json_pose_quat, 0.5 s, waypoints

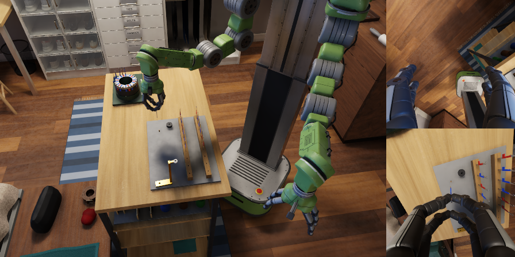R 502 -340 1017, 1 1 -100, -50 87 0, 0, tips 18 -4 146, 18 7 146, -18 4 145, -18 -6 145. L 655 346 1038, 0 0 -100, 0 -100 0, 126, tips 18 74 147, 18 -74 147, -18 -74 147, -18 74 147. Base. Camera 1185 342 1908, -55 -39 -74, -57 82 0
{"right": {"position": [0.502, -0.340, 1.017], "rotation": [0.008, -0.259, 0.966, 0.004], "gripper": 0.000, "thumb": [0.018, -0.004, 0.146], "index": [0.018, 0.007, 0.146], "middle": [-0.018, 0.004, 0.145], "ring": [-0.018, -0.006, 0.145]}, "left": {"position": [0.655, 0.346, 1.038], "rotation": [0.000, 1.000, 0.000, 0.000], "gripper": 0.126, "thumb": [0.018, 0.074, 0.147], "index": [0.018, -0.074, 0.147], "middle": [-0.018, -0.074, 0.147], "ring": [-0.018, 0.074, 0.147]}, "base": [0.000, 0.000, 0.000]}

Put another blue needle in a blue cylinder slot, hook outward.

{"right": {"position": [0.421, -0.504, 1.025], "rotation": [0.007, -0.180, 0.984, 0.003], "thumb": [0.018, 0.022, 0.129], "index": [0.018, -0.030, 0.120], "middle": [-0.018, -0.031, 0.119], "ring": [-0.018, 0.028, 0.121]}}
